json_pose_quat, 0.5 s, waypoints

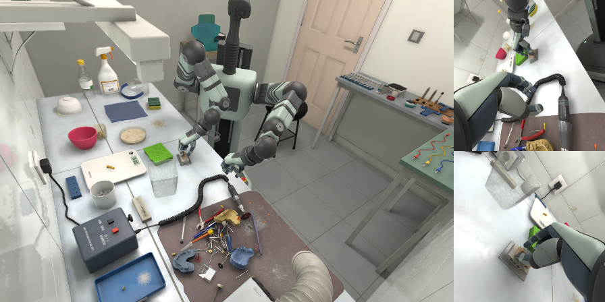R 421 -105 44, 7 -10 -99, 56 -82 12, 7, tips 13 26 104, 13 53 106, 5 37 62, -8 34 55. L 554 113 114, 0 -1 -100, 35 94 -1, 24, tips 12 -21 105, 20 -58 105, 5 -58 105, -8 -34 55. Base. Camera 1197 128 728, -78 -6 -62, -16 98 11
{"right": {"position": [0.421, -0.105, 0.044], "rotation": [0.059, 0.953, 0.295, 0.018], "gripper": 0.007, "thumb": [0.013, 0.026, 0.104], "index": [0.013, 0.053, 0.106], "middle": [0.005, 0.037, 0.062], "ring": [-0.008, 0.034, 0.055]}, "left": {"position": [0.554, 0.113, 0.114], "rotation": [0.000, -0.176, -0.984, 0.003], "gripper": 0.024, "thumb": [0.012, -0.021, 0.105], "index": [0.020, -0.058, 0.105], "middle": [0.005, -0.058, 0.105], "ring": [-0.008, -0.034, 0.055]}, "base": [0.000, 0.000, 0.000]}

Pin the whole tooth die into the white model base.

{"right": {"position": [0.420, -0.105, 0.044], "gripper": 0.000, "thumb": [0.013, 0.033, 0.104], "index": [0.014, 0.047, 0.105], "ring": [-0.008, 0.034, 0.056]}, "left": {"rotation": [0.000, -0.176, -0.984, 0.002]}}
